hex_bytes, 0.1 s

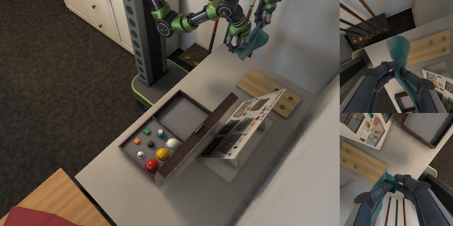R 277 803 810, 0 100 0, -99 0 12, 0, tips 0 -12 144, 12 4 147, -12 3 147. L 430 804 978, 0 100 0, 39 0 -92, 0, tips 0 9 146, 12 -6 148, -12 -5 147. Base. Camera 1120, -2 86 50, 100 3 0

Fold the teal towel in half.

7FF8097D7800800800FFF8008008008008008008008008007AA8188A480D75682EFFF800800800800800800800800800800800800
